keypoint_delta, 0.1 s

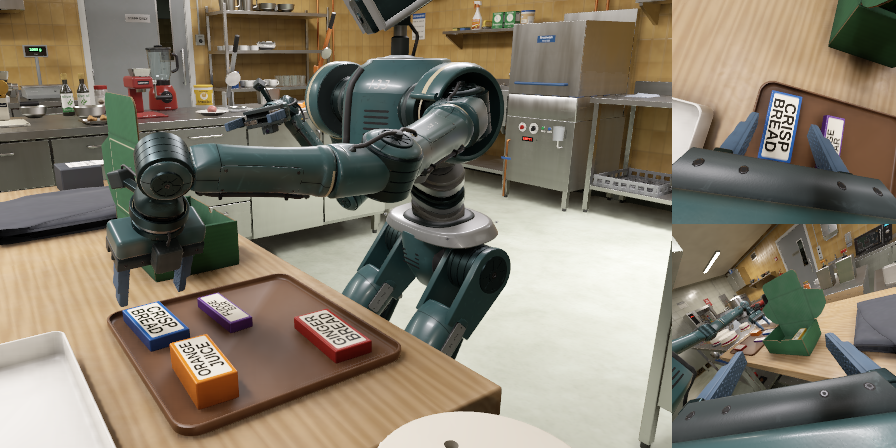R -214 156 1411, -34 7 -94, -92 20 35, 110. L -255 303 719, -28 88 39, 80 -1 60, 69. Base. Camera 372, 0 28 96, 100 1 0

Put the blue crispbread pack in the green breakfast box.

R500500500 L491531511497500497504500502 B500500500
